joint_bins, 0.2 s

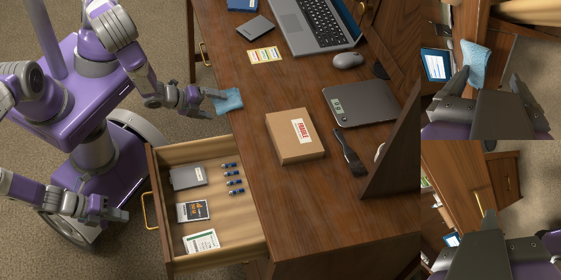R joints 60 47 18 128 106 30 -109, 405 -247 69, 65 49 -58, -46 -35 -81, 0. L joints -47 68 -35 134 -116 50 104, 429 216 123, 61 63 -48, -34 -34 -88, 90. Torso joints 90. Camera 948 -633 1300, -31 50 -81, 84 54 0

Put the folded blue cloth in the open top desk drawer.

128 128 128 128 128 128 128 0 131 128 127 129 122 129 131 244 128
